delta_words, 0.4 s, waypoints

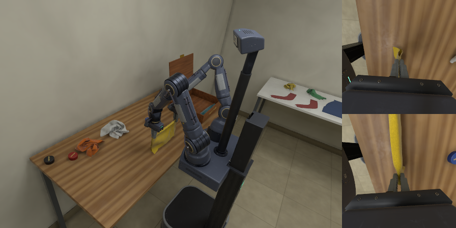R 128 872 1251, 1 100 -1, -81 2 58, 8. L -20 875 1045, 1 100 -1, -81 1 58, 2. Base. Camera 1006, 6 55 83, 99 -11 0

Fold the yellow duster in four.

R left 22 down 16 away 16 tipnear 2 tipright 2 close 3 L left 22 down 16 away 15 tipnear 2 tipright 2 close 2 B500500500
